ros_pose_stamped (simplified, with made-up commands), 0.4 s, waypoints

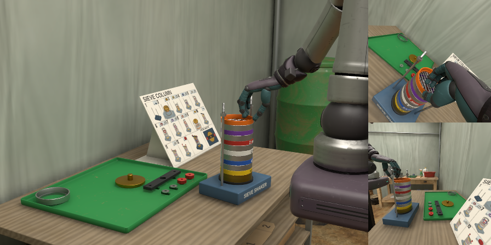R 379 -209 262, 24 3 -97, 95 17 24, 17, tips 15 31 124, 21 63 125, 4 62 125, -13 64 122, -27 65 109. Base. Camera -113 1058 551, 48 -84 -23, -87 -50 0
pose: {position: {x: 0.3794, y: -0.2086, z: 0.2620}, orientation: {x: 0.639, y: 0.760, z: 0.089, w: 0.086}}
gripper: {position: 0.0167}
thumb: {thumb_x: 0.0150, thumb_y: 0.0308, thumb_z: 0.1240}
index: {index_x: 0.0212, index_y: 0.0629, index_z: 0.1254}
middle: {middle_x: 0.0039, middle_y: 0.0621, middle_z: 0.1248}
ring: {ring_x: -0.0127, ring_y: 0.0636, ring_z: 0.1218}
little: {little_x: -0.0273, little_y: 0.0651, little_z: 0.1088}
base: {forward: 0.0000, left: 0.0000, turn_left: 0.000}

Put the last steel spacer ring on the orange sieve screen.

pose: {position: {x: 0.4688, y: -0.1822, z: 0.2943}, orientation: {x: 0.655, y: 0.745, z: 0.088, w: 0.090}}
gripper: {position: 0.0199}
thumb: {thumb_x: 0.0150, thumb_y: 0.0288, thumb_z: 0.1240}
index: {index_x: 0.0212, index_y: 0.0639, index_z: 0.1254}
middle: {middle_x: 0.0039, middle_y: 0.0641, middle_z: 0.1248}
ring: {ring_x: -0.0127, ring_y: 0.0638, ring_z: 0.1219}
little: {little_x: -0.0273, little_y: 0.0671, little_z: 0.1088}
base: {forward: -0.0001, left: 0.0001, turn_left: 0.000}
